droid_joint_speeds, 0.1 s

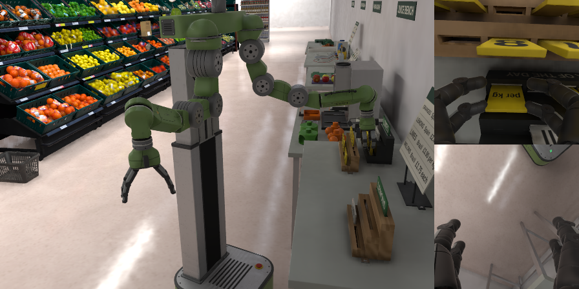R joints 81 0 80 32 120 147 -11, 159 -659 1066, 0 0 -100, 64 77 0, 126, tips 18 -74 147, 18 74 147, -18 74 147, -18 -74 147. L joints 21 18 40 39 37 -111 -56, 595 392 935, 10 4 -99, -32 95 0, 51, tips 18 33 133, 18 -34 134, -18 -33 132, -18 33 133. Torso joints 811. Base. Camera 930 -1438 1601, -51 79 -34, 85 53 -4

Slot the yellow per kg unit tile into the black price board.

[0.00, 0.00, 0.00, 0.00, 0.00, 0.00, 0.00, 0.00, 0.000, 0.000, 0.000, 0.000, 0.000, 0.000, 0.000, 0.000, 0.000, 0.000, 0.000, 0.000, 0.00, 0.02, -0.03, -0.01, -0.02, 0.04, -0.02, 0.45, 0.000, 0.013, 0.006, 0.000, 0.000, 0.000, 0.000, 0.000, 0.000, 0.000, 0.011, 0.009, 0.000, 0.000, 0.000, 0.00]
